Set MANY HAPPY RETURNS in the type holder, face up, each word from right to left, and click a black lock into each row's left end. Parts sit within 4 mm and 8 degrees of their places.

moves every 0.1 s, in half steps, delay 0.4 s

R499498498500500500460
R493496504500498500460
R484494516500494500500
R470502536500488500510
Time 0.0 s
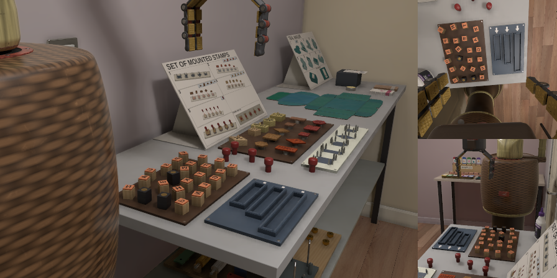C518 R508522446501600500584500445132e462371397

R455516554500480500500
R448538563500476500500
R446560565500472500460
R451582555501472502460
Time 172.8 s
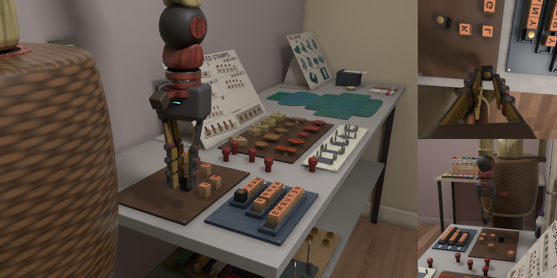C518 R492578427500600500591500460019e481405415

R556518485499506498500
R528524490
R508526497
R496518499
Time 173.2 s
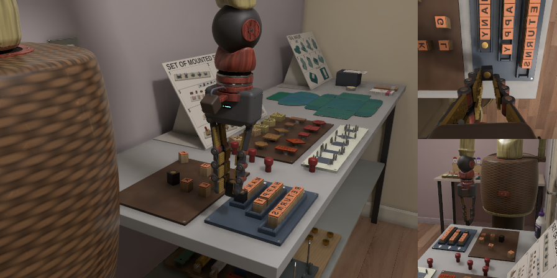C518 R513578422499600501588501452019e493407407

hold
hold
hold
hold
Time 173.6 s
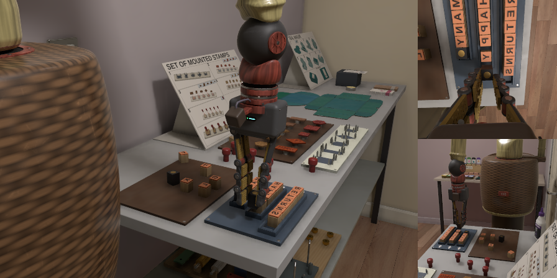C518 R521584420500600500586501449019e499413406

hold
R498498501
R496498501
hold
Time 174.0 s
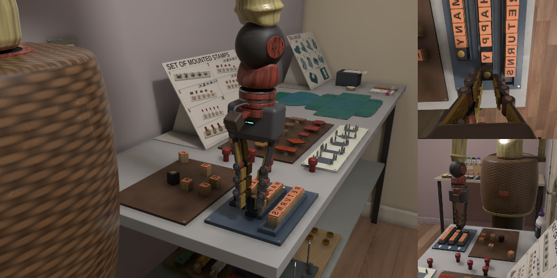C518 R521584420500600500586500449019e499413406

hold
hold
R502498506
R506498511
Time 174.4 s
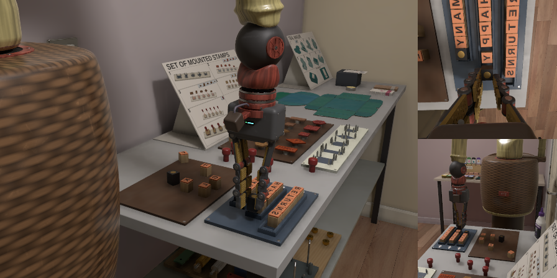C518 R521585421500600500586500449019e499414407

R507498514
R507498514
R503502509
R499506503
R497508497
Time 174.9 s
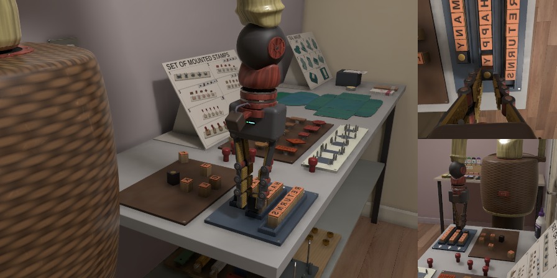C518 R522585422500600500586500449019e499414407

R497506497
R497506499
R498504501
R497506499
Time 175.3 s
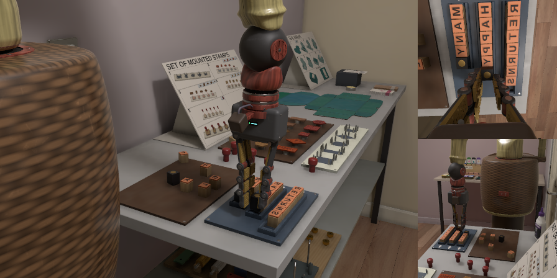C518 R523586424500600500586500449019e500415408

R495508498
R495508498
R495512498
R492518496
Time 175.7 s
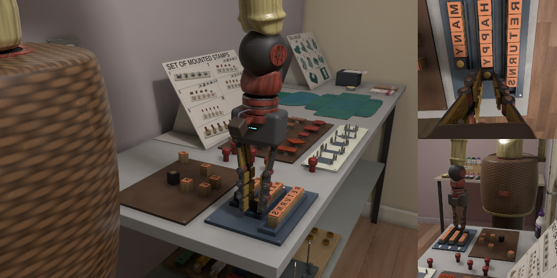C518 R523588424500600500586500449019e501417409

R492522496
hold
hold
R492516496
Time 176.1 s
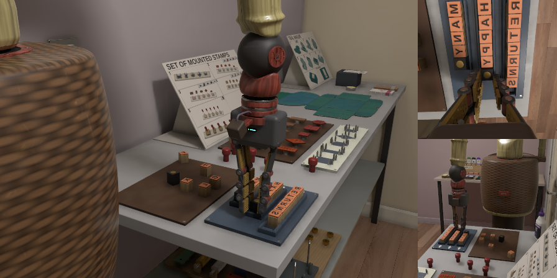C518 R523589424501600501586500449019e501418409

R495508498
R496500499
R496492499
hold
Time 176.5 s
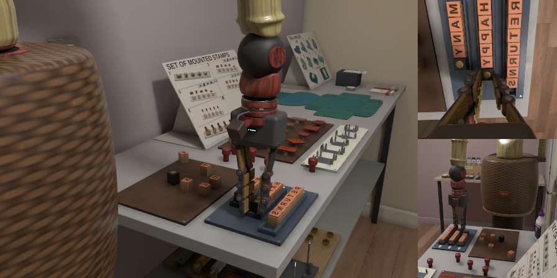C518 R523589424501600501586500449019e501418409

hold
hold
hold
R497494499501500502510
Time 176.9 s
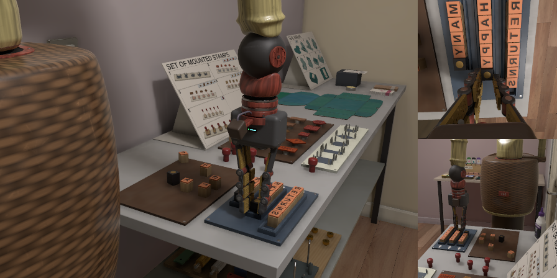C518 R523589424501600500586500449019e501418409

R497494499501500502507
hold
hold
hold
hold
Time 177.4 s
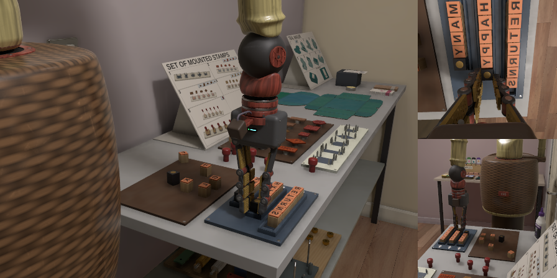C518 R523589424501600500586500449019e501418409

R498494501
R498476501
R494458502
R476456517499504498500
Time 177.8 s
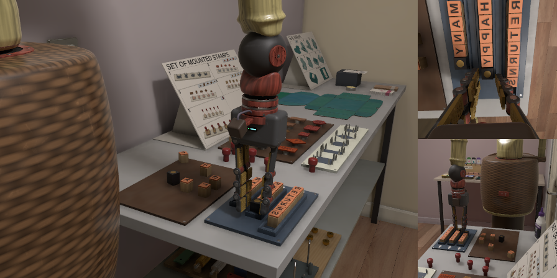C518 R523588423500600500586500449028e501417409

R450468534500508500500
R430478554500512500500
R417484567500514500500
R408490570500516500500
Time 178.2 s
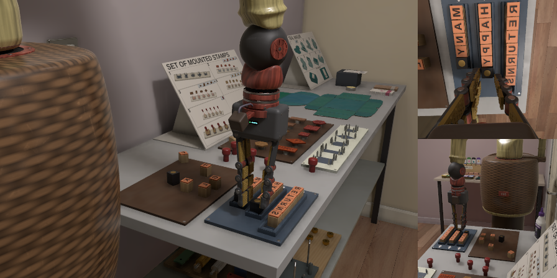C518 R523584424500600501586500449026e499414408

R408494570500518500500
R408496570501518502500
R410498569501516502500
R415502565501516502500
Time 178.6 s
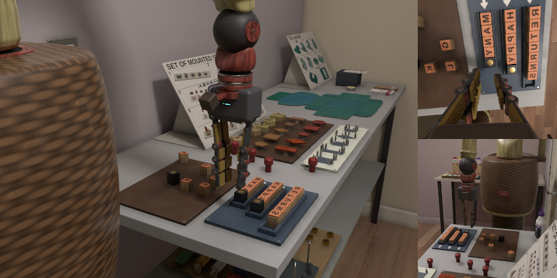C518 R510579434501600500582500443026e489409416

R425506560503516501500
R445508542503514501500
R465508527503510501500
R484504510
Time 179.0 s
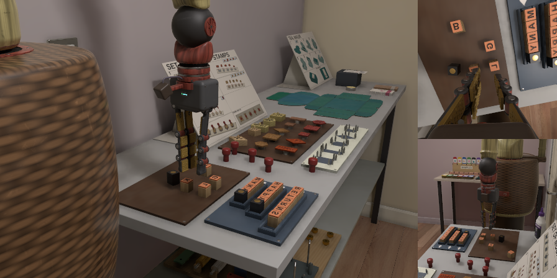C518 R491579450501600500574499433026e475408428

R496500501501502502500
hold
hold
hold
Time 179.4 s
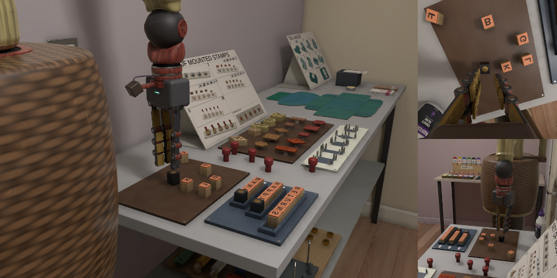C518 R478581460501600500567500426026e465410435

hold
R501498496
R502498495
R502496495
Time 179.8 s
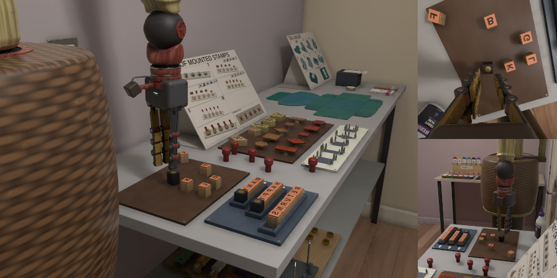C518 R478581460500600501567500425026e465410436

hold
hold
hold
R501510497
R501524497500498500500
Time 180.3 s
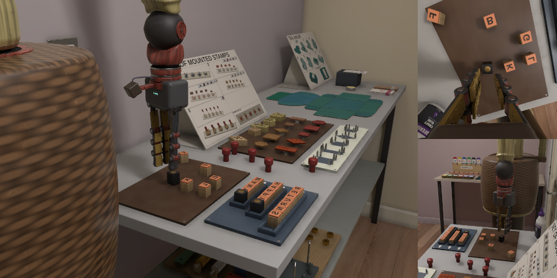C518 R478581460500600501567500425026e465410435

R501530497
R502528499502500499483
R499520498
R499510496
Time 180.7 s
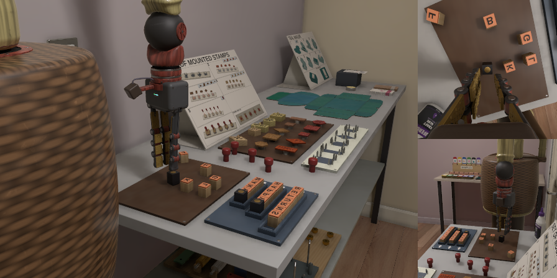C518 R478582460500600501567500426026e466411436

R501502497
R501498497500500500500
hold
hold
